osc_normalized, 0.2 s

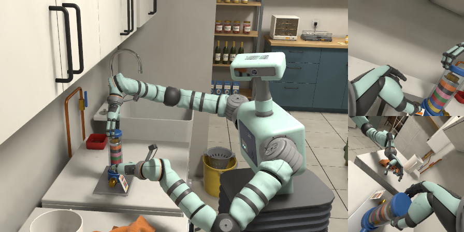R 636 -122 222, 0 0 -100, 37 93 0, 54, tips 13 5 104, 20 72 105, 5 72 105. L 614 21 148, 14 -90 -40, -99 -15 0, 41, tips 13 -3 104, 12 -76 105, 5 -37 62. Base. Camera 641 1286 832, -16 -92 -36, -99 16 2

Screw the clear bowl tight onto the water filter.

[0.002, 0.002, 0.001, -0.009, -0.001, -0.405, 0.04, 0.001, -0.015, 0.000, 0.000, 0.019, 0.000, 0.000, -0.010, 0.000, 0.000, 0.000, 0.000, 0.000, 0.000, 0.000, 0.00, 0.000, 0.000, 0.000, 0.000, 0.000, 0.000, 0.000, 0.000, 0.000, 0.000, 0.000, 0.000]
